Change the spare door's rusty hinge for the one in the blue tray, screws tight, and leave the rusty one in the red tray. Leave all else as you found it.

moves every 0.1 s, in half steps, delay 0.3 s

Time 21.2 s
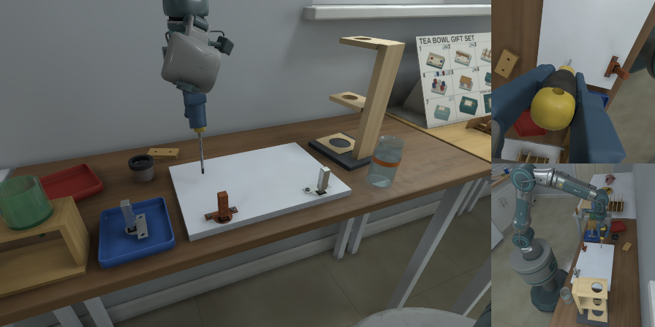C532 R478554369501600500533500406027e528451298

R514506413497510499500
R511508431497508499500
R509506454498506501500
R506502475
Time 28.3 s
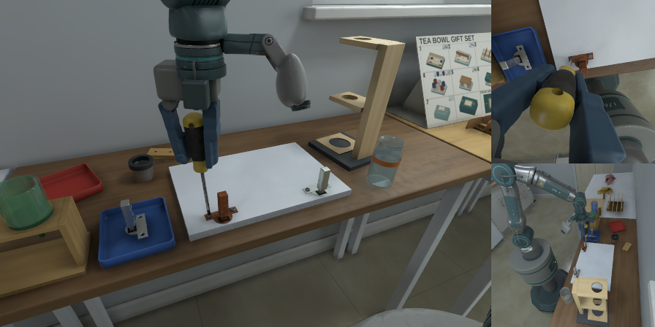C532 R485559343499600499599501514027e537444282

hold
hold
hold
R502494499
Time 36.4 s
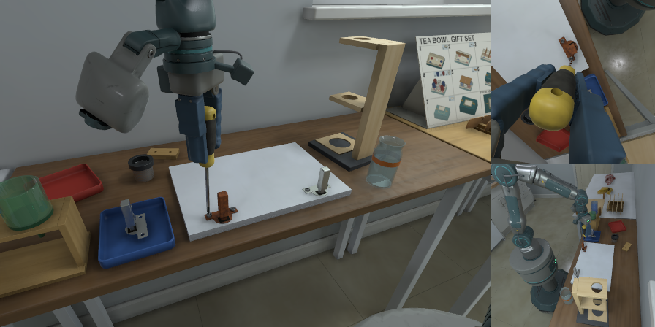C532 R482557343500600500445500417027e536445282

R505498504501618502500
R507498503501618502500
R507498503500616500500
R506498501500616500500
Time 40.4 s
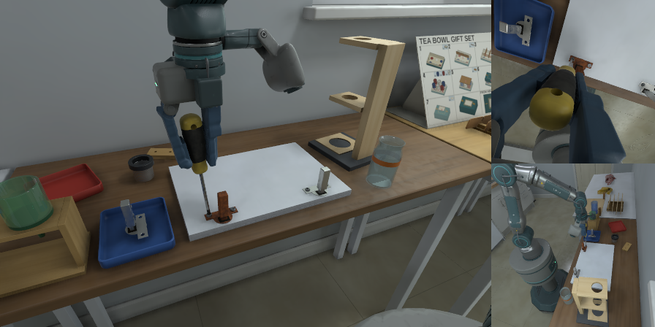C532 R485559343500600500589500545027e537444282

R502484499500508500500
R501482497500546500500
R500488496500588500500
R498496494500612500500
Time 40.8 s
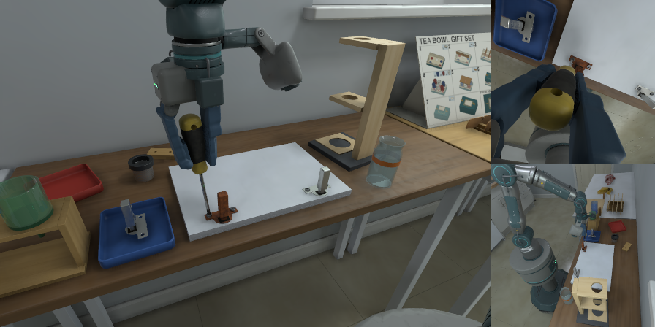C532 R485558343500600500588500548027e537445282

R497496495500616500500
R498496497498618501500
R498498497499618503500
R498498497499618503500
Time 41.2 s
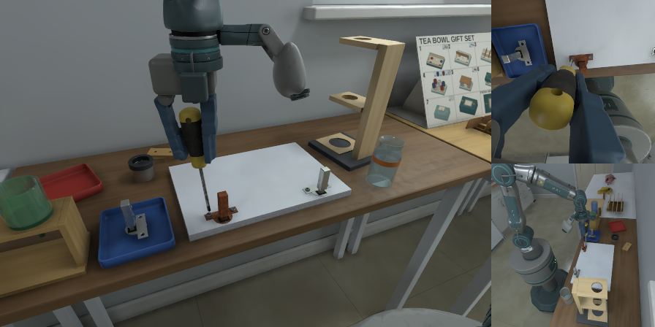C532 R484557343501600500598499480027e538444280

R493498497500616500500
R494498499500616500500
R497498502498618501500
R499498503499618503500
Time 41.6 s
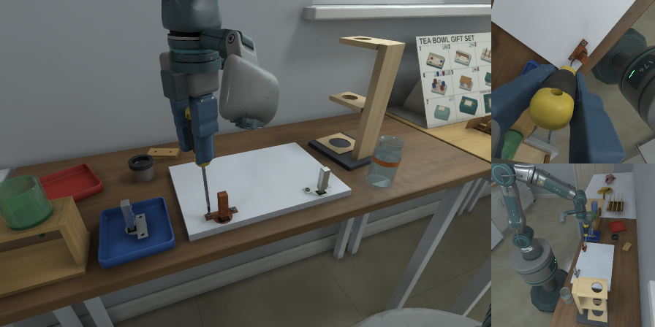C532 R483556342500600500552500414027e537444281

R499498503501618502500
R499498503501618502500
R501496502501618502500
R502496503501618502500
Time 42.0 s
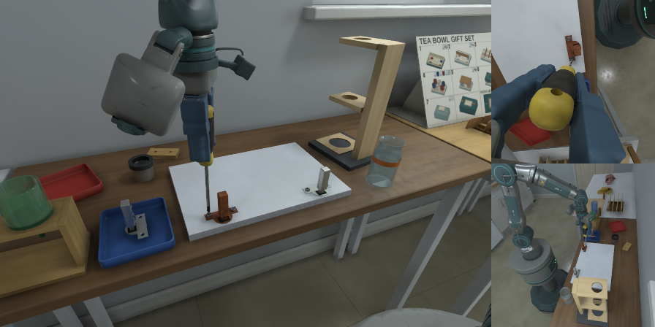C532 R483557343500600499483499401027e537444281

R500498504500618500500
R500498504500618500500
R503498505500618500500
R507496503501618502500
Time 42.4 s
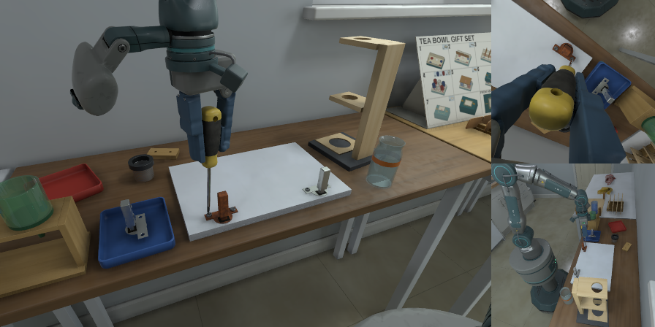C532 R482557344500600500411500455027e537445282

R508498502501618502500
R506498498503616501500
R506498498502616499500
R506496498500618500500
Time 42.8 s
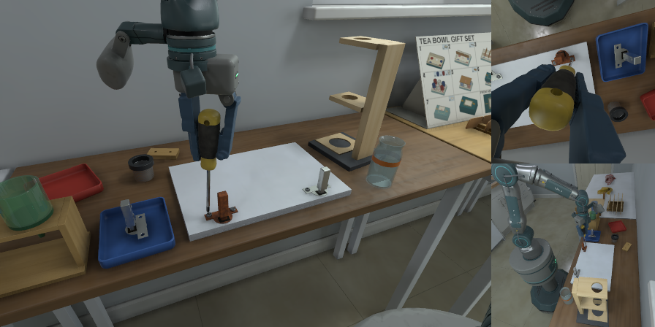C532 R483557345499600500406500535027e537445282

R506498498500612500500
R505500497500572500500
R505504497500530500500
R503510498
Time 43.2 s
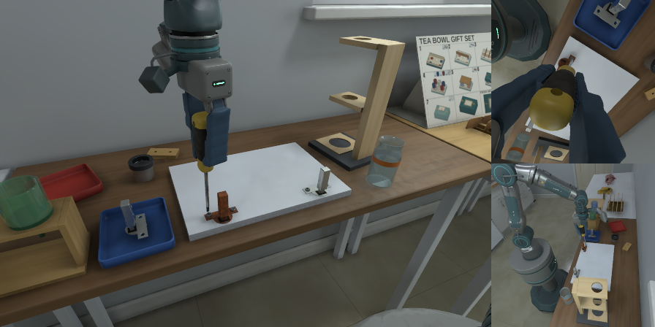C532 R484557345500600500460500592027e537445282

R502514499500498500500
R500510500500488500500
R498508501500472500500
R497508499500436500500
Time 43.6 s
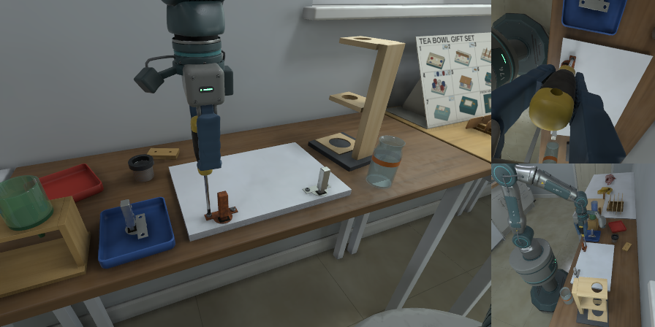C532 R484558345500600500472500596027e537445282

R496506500500398500500
R496506498501376502500
R495504496501372502500
R497504495501374502500
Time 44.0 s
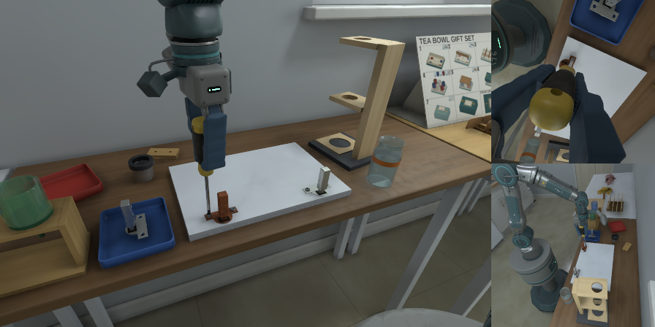C532 R484559345501600500437501577027e536445283

R494504494500372500500
R496504493500372500500
R498504494498372501500
R500504493498372501500
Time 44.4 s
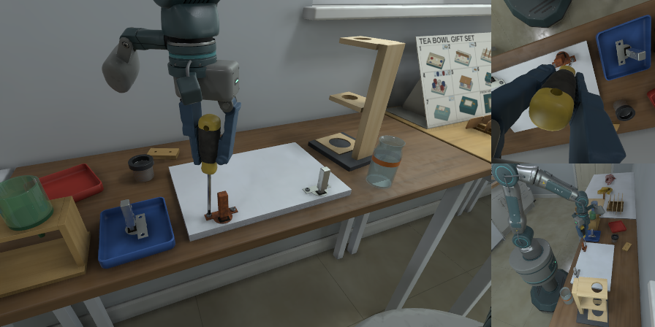C532 R483559345501600500400501501027e536445283

R500504493498372501500
R502504492500372500500
R501504494497372499500
R504504495497372499500
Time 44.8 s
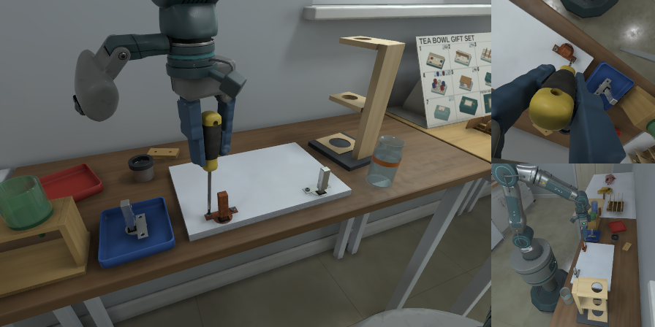C532 R483558344500600500428501431027e536445283

R503504493499374498500
R506504494500374500500
R508504495500372500500
R507504496499372498500
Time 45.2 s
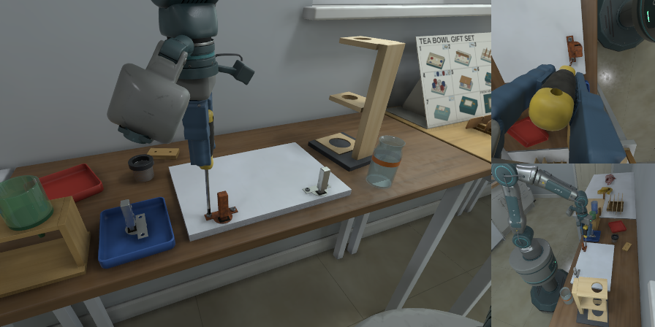C532 R483558343500600500508500400027e536445282

R506504498499372498500
R506504498501372497500
R506504501499372498500
R507504503500372500500
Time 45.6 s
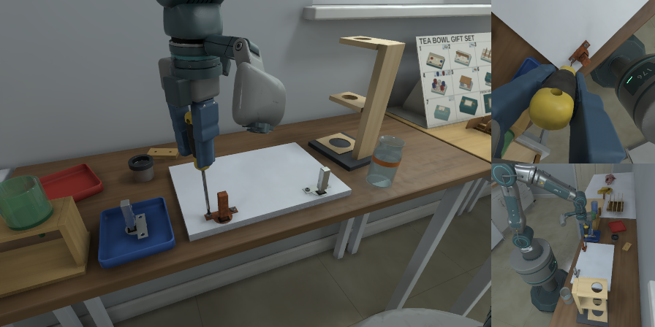C532 R484558342500600500587500451027e537444281

R507504503500380500500
R503504501502422499500
R502504499502468499500
R502504499502494499500
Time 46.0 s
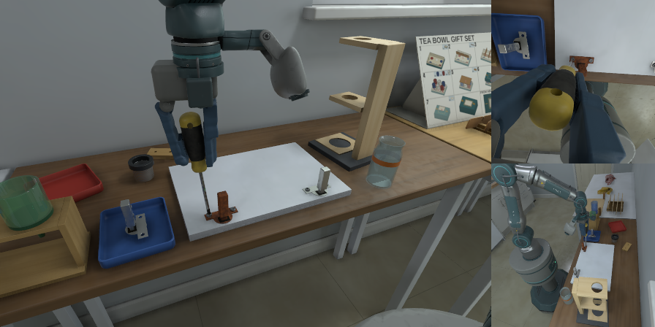C532 R485558343500600499597501526027e537445282

hold
hold
R502494499
R501484497502506499500
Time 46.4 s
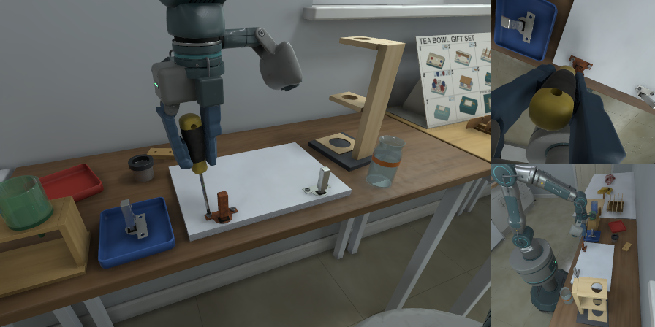C532 R485558343500600500588500548027e537445282

R500482496502544499500
R500488496500588500500
R500494496498614501500
R498496497498618501500
R495498496500618500500
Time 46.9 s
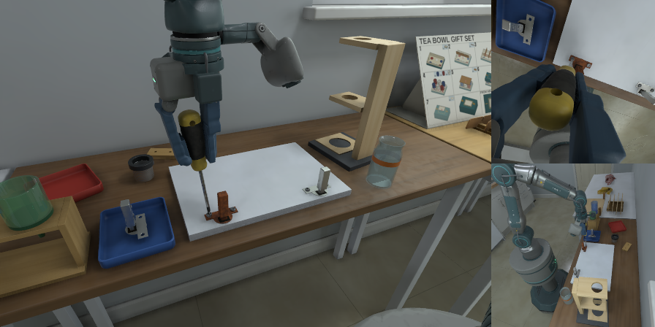C532 R485556343500600501595499530027e538444280

R495498496500616500500
R498498497499616503500
R499498498499618503500
R498498501499618503500
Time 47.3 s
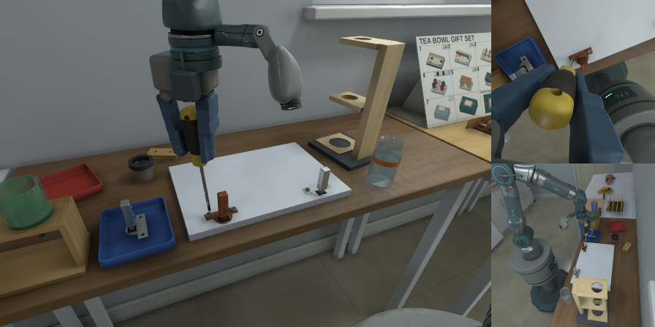C532 R484556342501600500587499451027e537444281

R494498502500618500500
R497498502500618500500
R497498502500618500500
R499496503501618502500
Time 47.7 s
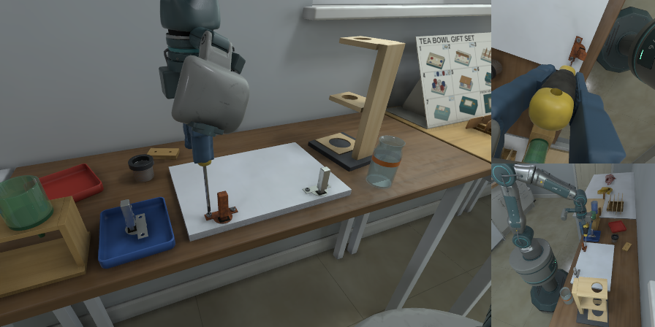C532 R483556342500600500533500406027e537444281

R502496503501618502500
R502498503501618502500
R502498503501618502500
R504498502501616502500
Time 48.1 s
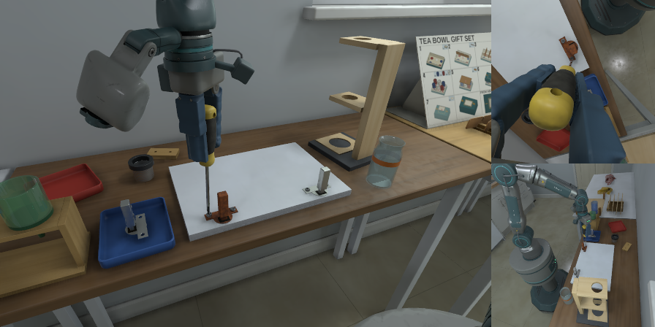C532 R482556343500600500445500417027e537445282

R507496503501616502500
R507496503501618502500
R504498502500618500500
R506498501500618500500
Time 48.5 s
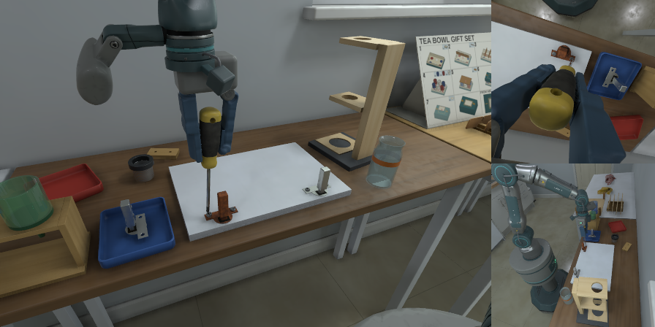C532 R483557344500600500401500483027e537445282

R507498500500618500500
R508496497500618500500
R507498496500610500500
R504502495502572499500
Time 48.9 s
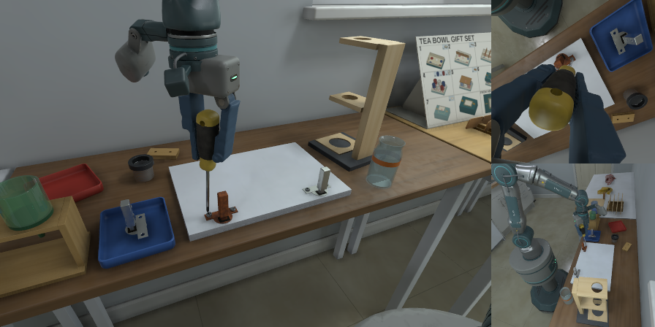C532 R484557345500600500421500561027e537445282

R502504496502530499500
R501510497
R502514499
R501510502498490501500
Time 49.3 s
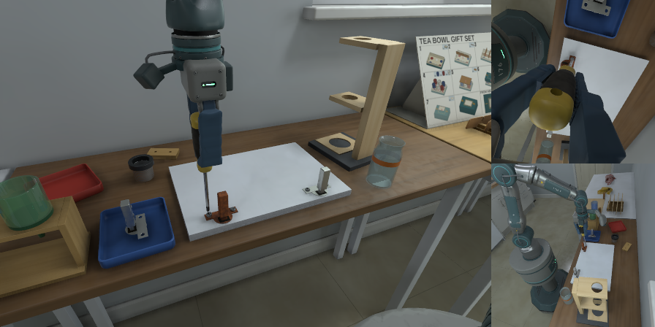C532 R484557344500600501472499596027e537444281

R501506502498472501500
R498504501500434500500
R494504499502398499500
R493504497502378499500
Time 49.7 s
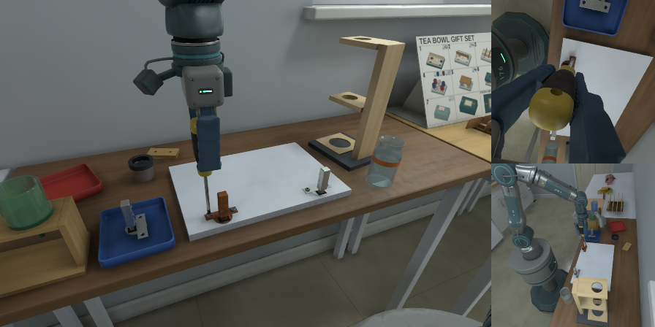C532 R484558345500600500468500595027e536445283

R494504499500372500500
R498504497499372503500
R500504496499372503500
R498504494499372503500
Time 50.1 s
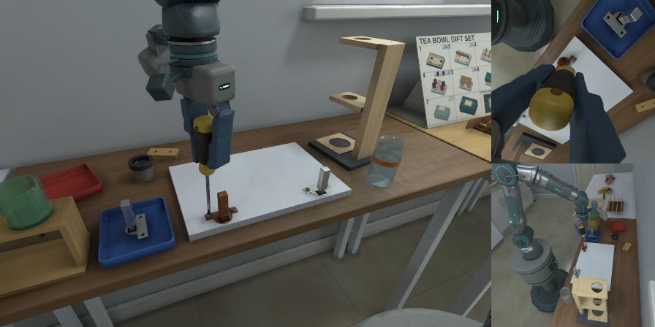C532 R483558345501600500422501562027e536445283

R497504492500372500500
R497504492500372500500
R499504491500372500500
R500504493497372499500
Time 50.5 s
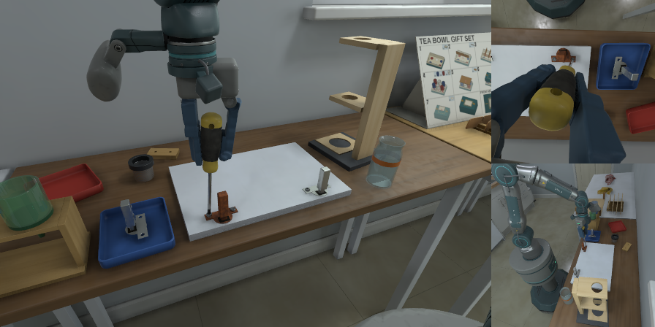C532 R483558344500600500405500468027e536445283

R501504494497372499500
R503504493497372499500
R506504494498372501500
R506504491500372500500
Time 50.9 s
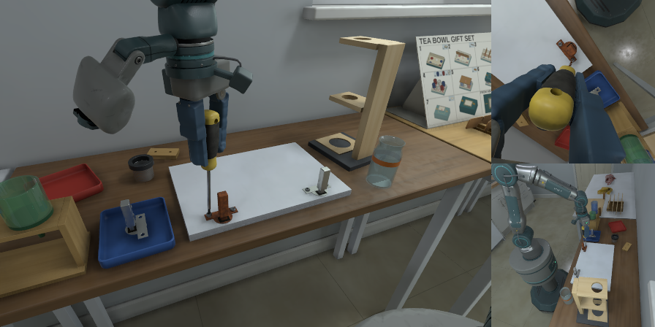C532 R483558343501600501464501407027e536445282

R506504494499372498500
R505504497499372498500
R508504497499372498500
R506504498499372498500
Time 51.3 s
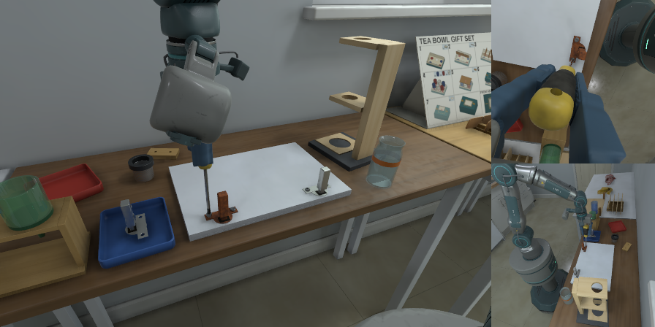C532 R483558342500600501549501413027e537444281

R506504501499372498500
R507504503499372498500
R507504503500380500500
R504504500502422499500
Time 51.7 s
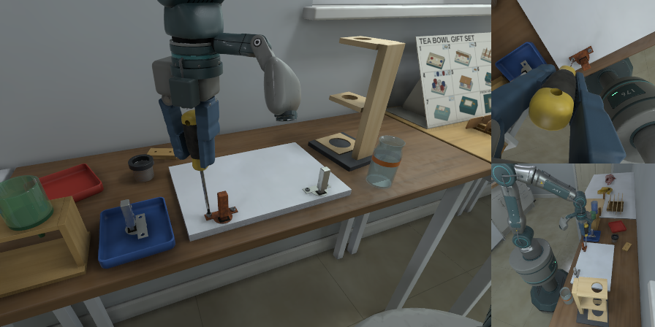C532 R484558343500600500598500482027e537444281

R502504499502466499500
hold
hold
hold
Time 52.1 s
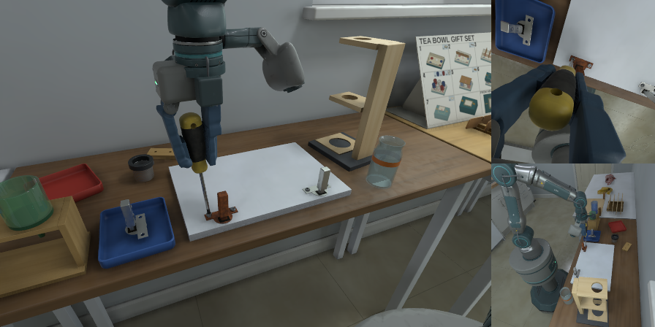C532 R485558343500600500588500547027e537445282

R502494499
R501484497502508499500
R500482496502546499500
R500488496500588500500
R498494497498612501500
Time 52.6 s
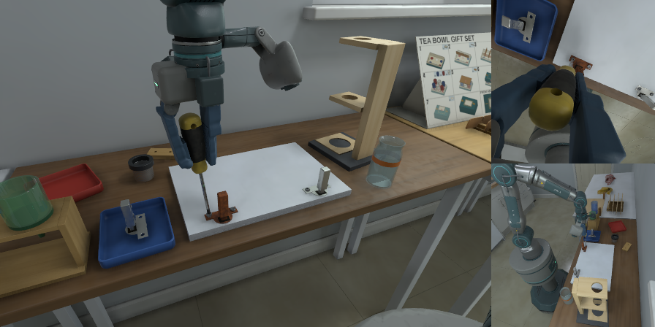C532 R485558343500600500588500548027e537444281

R498496497498618501500
R497498495500618500500
R495498496500616500500
R499498498499616503500
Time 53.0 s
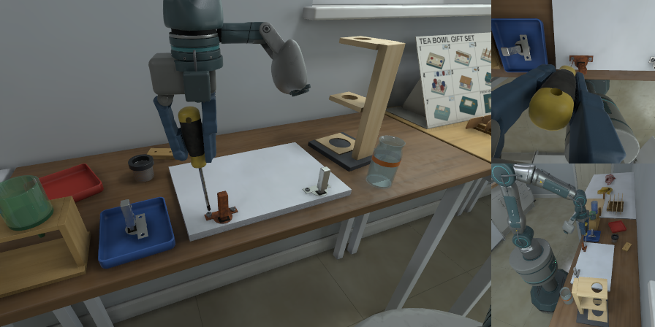C532 R484556343500600500600500490027e538444280

R498498501499618503500
R500498500499618503500
R496498500500618500500
R496498500500618500500
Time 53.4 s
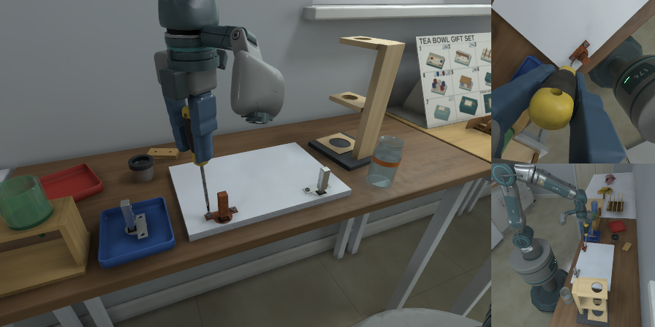C532 R483556342500600500569500427027e538444281

R497498502500618500500
R502498503499618503500
R502496503501618502500
R502496503501618502500
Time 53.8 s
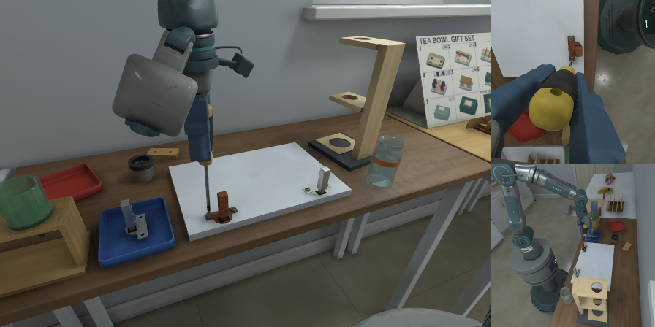C532 R483556343500600500493500400027e537444281

R502498503501616502500
R504498502501618502500
R504498502500618500500
R506496501500618500500
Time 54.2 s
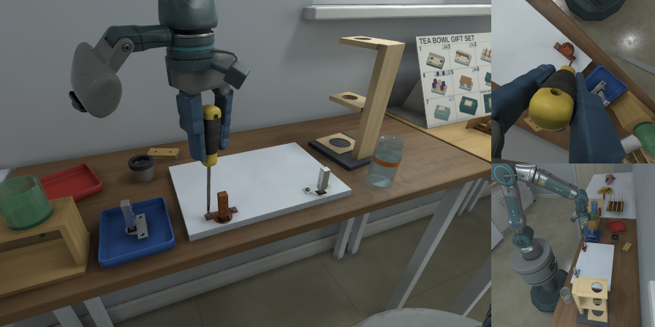C532 R483556344500600500416500446027e537445282

R507498503500618500500
R506496498503618501500
R503498498502618499500
R506498498500616500500
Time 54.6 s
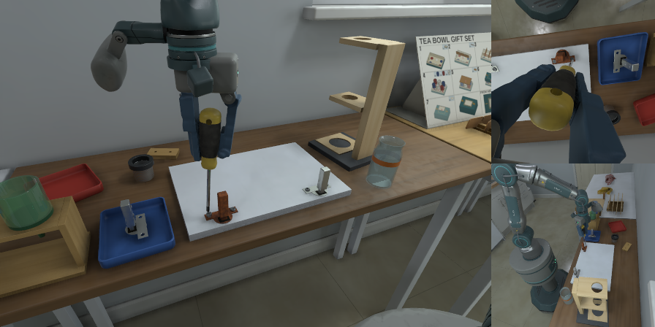C532 R483556345500600500403500524027e537445282

R506500498500610500500
R506500498500572500500
R503502498500530500500
R503510498
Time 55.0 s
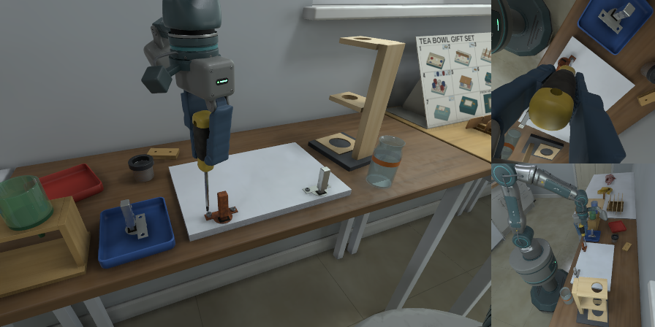C532 R484556345500600500443500582027e537445282

R501514497
R501510497500490500500
R500504500500472500500
R498504501500434500500
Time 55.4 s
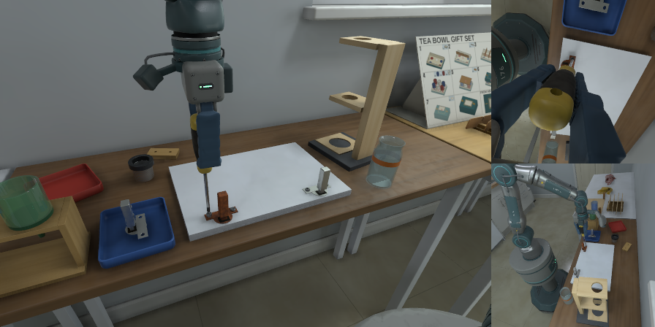C532 R485558344500600500472500596027e537445282

R496504500500398500500
R496504500500378500500
R494504499500372500500
R497504495501372502500
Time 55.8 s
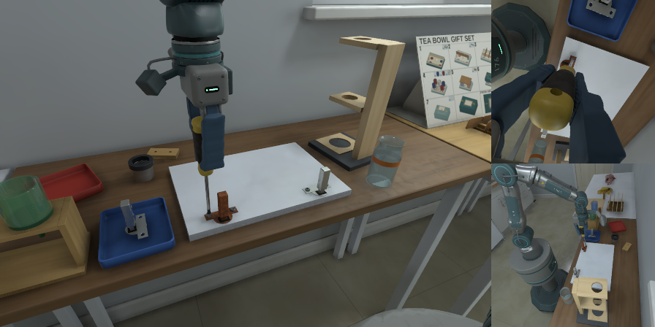C532 R484558345500600500445500584027e536445283

R497504495501372502500
R500504496499372503500
R500504496498372501500
R497504492500372500500
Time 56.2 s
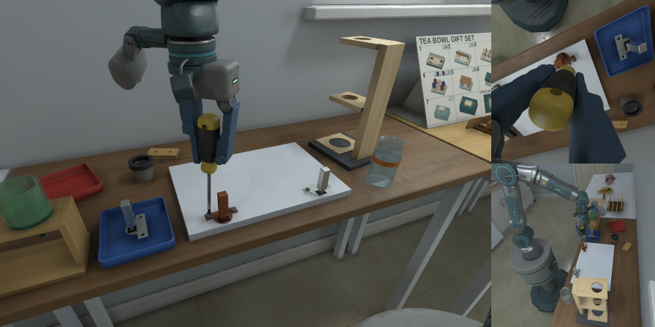C532 R483558345501600500403501522027e536445283

R500504493500372500500
R498504494499372498500
R500504493499372498500
R503504493500372500500
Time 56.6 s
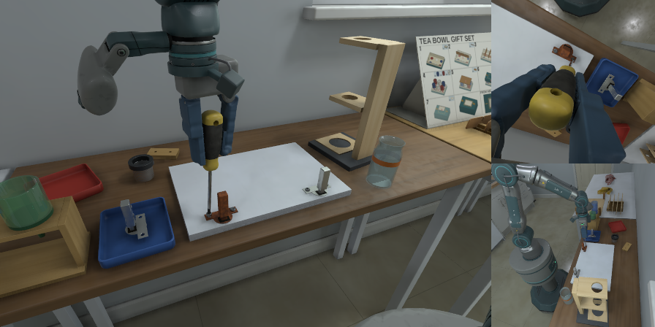C532 R483558344500600501428500431027e536445282

R505504492500372500500
R507504493500372500500
R505504497499372498500
R506504498499372498500
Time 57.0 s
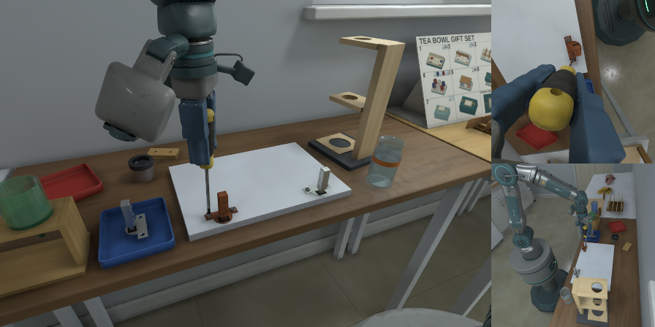C532 R483558343500600500507500400027e537445282

R506504498499372498500
R506504498500372500500
R507504500500372500500
R504504500502372499500
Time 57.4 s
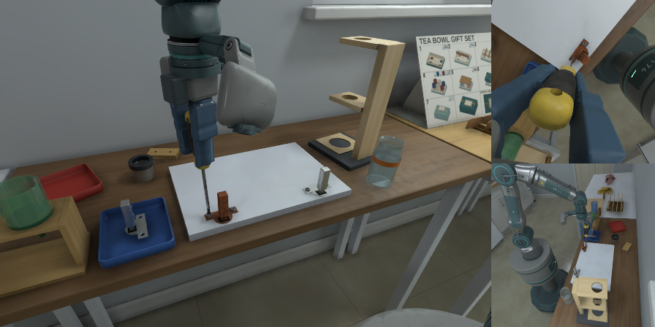C532 R484558343500600500582500442027e537445281

R504504500502380499500
R502504499502422499500
R503504501500466500500
hold
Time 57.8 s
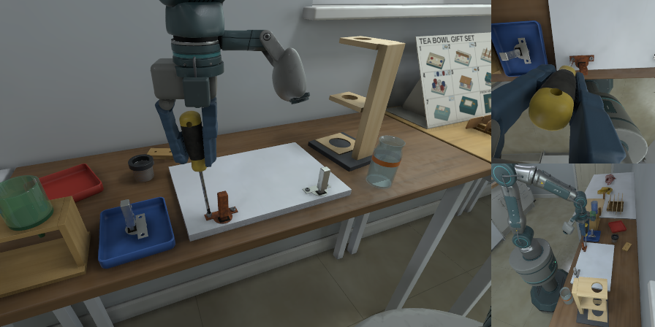C532 R485558343500600500599500515027e537444281

hold
hold
R501498497
R501492497
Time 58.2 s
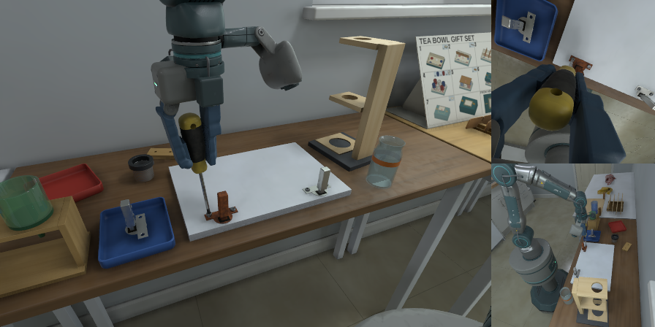C532 R485558343500600500587500548027e537444281

R502482499
R502474499500500500500
R502478499
hold
hold
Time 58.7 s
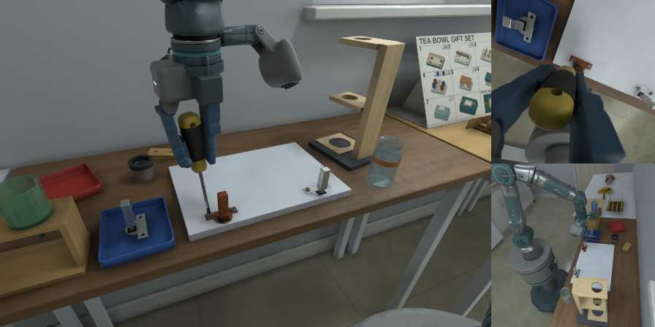C532 R485556343500600500587500549027e538444280

hold
R502498499500522500500
R503496501500544500500
R504496502500570500500
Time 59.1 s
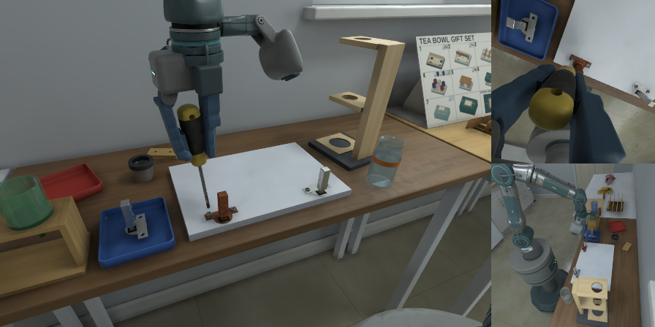C532 R485555343500600500587500548027e538444280

R507494503500588500500
R508496505500604500500
R510494505499612503500
R510496505499616503500
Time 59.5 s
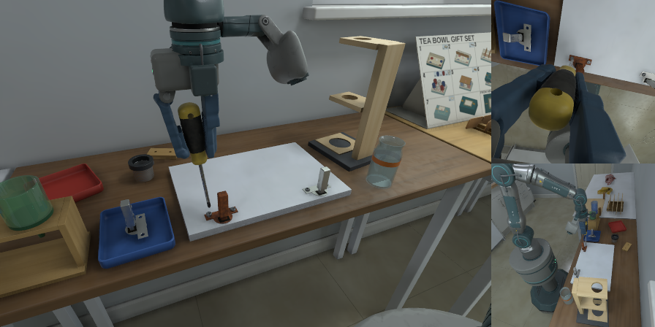C532 R485554344500600500599500515027e538444280

R508496505500618500500
R508496505500618500500
R505496508500616500500
R510496508499616503500
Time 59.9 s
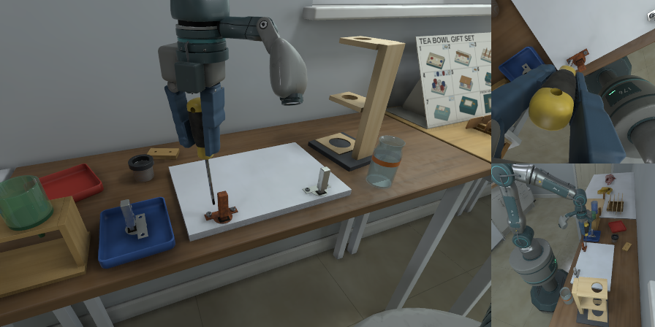C532 R487554345500600500581500441027e539444280

R507496512498618501500
R508496509501618502500
R506496510500618500500
R511498507501618502500
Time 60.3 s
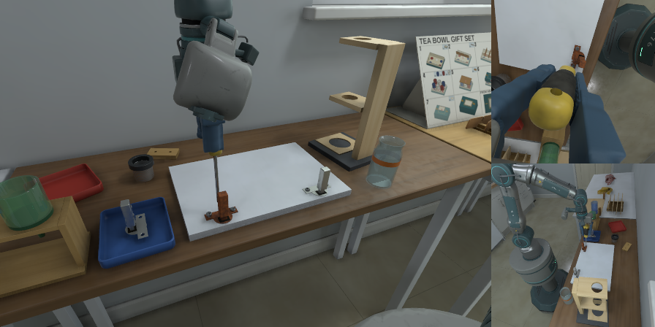C532 R488554346500600500523500403027e539444281

R514500508501618502500
R518500505501618502500
R514500508500618500500
R514500508500618500500
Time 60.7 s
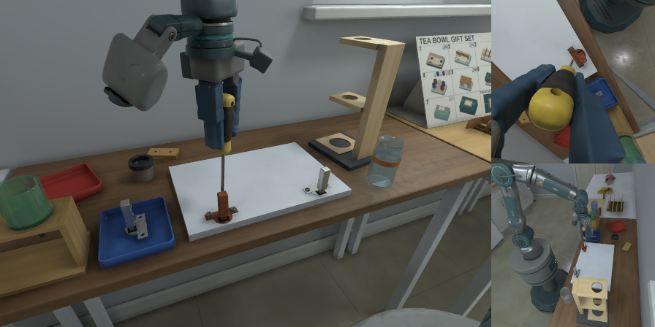C532 R489554349500600499444500417027e539444282

R515500505502616499500
R517500501503616501500
R518500503501618502500
R517502504500618500500
